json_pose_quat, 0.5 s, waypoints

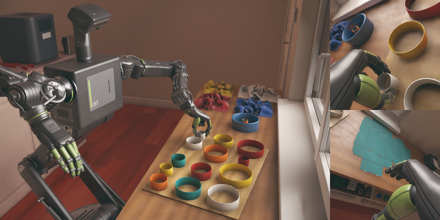R 300 -411 236, 0 0 -100, 100 0 0, 96, tips 15 -12 123, 21 106 124, 4 106 125, -13 107 122, -28 104 102. L 407 318 36, 0 -1 -100, -64 -77 1, 32, tips 15 -24 124, 23 -70 125, 7 -71 125, -10 -41 63, -21 -39 56. Base. Camera 949 -957 728, -46 80 -38, 87 50 -1
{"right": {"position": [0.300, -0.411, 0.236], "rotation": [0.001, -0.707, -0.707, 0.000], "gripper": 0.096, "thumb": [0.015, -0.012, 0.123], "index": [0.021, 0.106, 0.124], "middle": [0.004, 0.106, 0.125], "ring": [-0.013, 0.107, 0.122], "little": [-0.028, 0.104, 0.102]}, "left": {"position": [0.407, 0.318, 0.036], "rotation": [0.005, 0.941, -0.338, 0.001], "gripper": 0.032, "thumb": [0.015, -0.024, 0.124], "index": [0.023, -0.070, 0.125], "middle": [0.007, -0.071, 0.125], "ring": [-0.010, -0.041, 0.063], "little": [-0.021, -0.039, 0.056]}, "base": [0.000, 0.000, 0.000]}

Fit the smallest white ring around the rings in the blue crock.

{"left": {"position": [0.429, 0.359, 0.095], "rotation": [0.002, 0.930, -0.367, 0.002], "gripper": 0.017, "thumb": [0.016, -0.032, 0.122], "index": [0.023, -0.066, 0.124], "middle": [0.006, -0.066, 0.124], "ring": [-0.010, -0.041, 0.058], "little": [-0.021, -0.040, 0.053]}}
